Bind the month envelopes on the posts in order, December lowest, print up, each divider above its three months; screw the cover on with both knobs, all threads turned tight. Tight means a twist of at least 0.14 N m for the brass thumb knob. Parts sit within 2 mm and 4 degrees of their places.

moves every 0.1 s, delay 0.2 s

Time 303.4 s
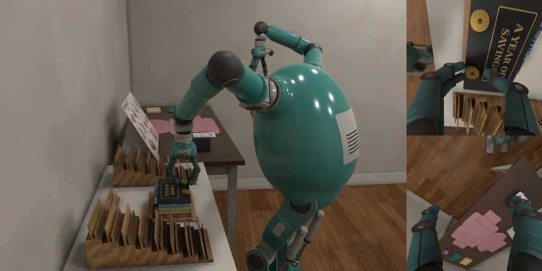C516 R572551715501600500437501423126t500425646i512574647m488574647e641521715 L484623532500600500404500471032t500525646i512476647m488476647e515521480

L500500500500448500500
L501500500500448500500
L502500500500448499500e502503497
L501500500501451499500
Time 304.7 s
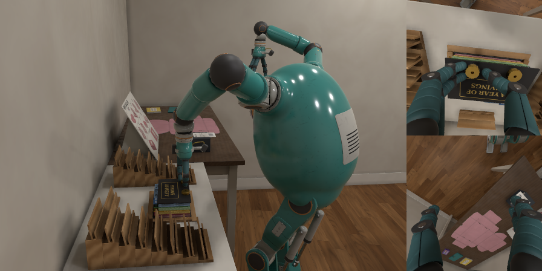C516 R572551715501600500437501423126t500425646i512574647m488574647e641521715 L484623532500600501517501401025t500522646i512479647m488479647e516523479

L500500500500526500500t500491496i500507497m500507497
L500500500500536500500t500489496i500509497m500509497e500500500
L500500500500545500500i500509497
L500499500500551501500
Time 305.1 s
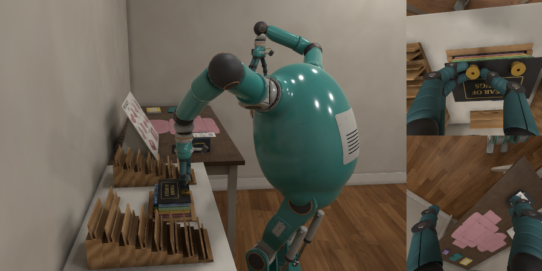C516 R572551715501600500437501423126t500425646i512574647m488574647e641521715 L484624532500600500493500400019t500518644i512481646m488482646e515522479

L500499500499554501500m500508498e499499501
L500500500499555500500
L500500501500555500500t500490497i500509498
L500499501500555500500e499499501
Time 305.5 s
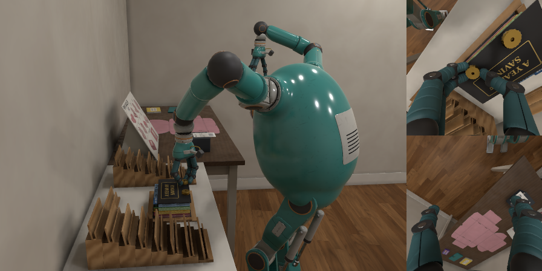C516 R572551715501600500437501423126t500425646i512574647m488574647e641521715 L484624532500600500428500431017t500517644i512482646m488483646e514521480

L500499500499555501500
L500500500499555501500
L500500501500555500500e499499501
L501500501500555500500
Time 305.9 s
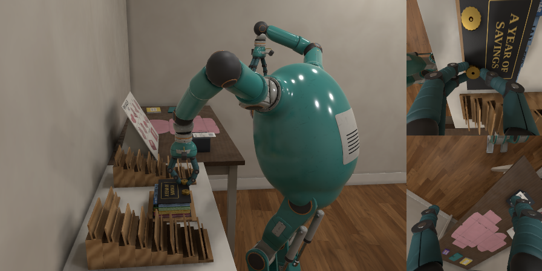C516 R572551715501600500437501423126t500425646i512574647m488574647e641521715 L484624533500600500400500506017t500517645i512482646m488483646e513521480

L501500501500556500500
L501500501500556500500e499499501
L501500501500555501500
L501500500500555501500
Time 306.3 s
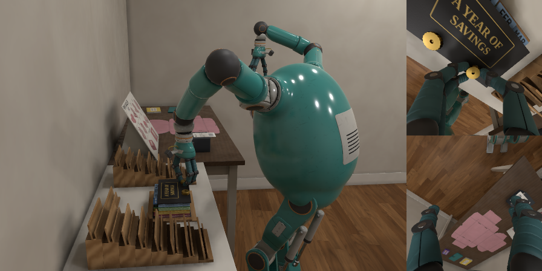C516 R572551715501600500437501423126t500425646i512574647m488574647e641521715 L484624533500600500438500578017t500518645i512483646m488483646e513519481

L501500500499555500500e499499500
L501500500499555500500
L500500500500555500500
L500500500500555500500e500498501
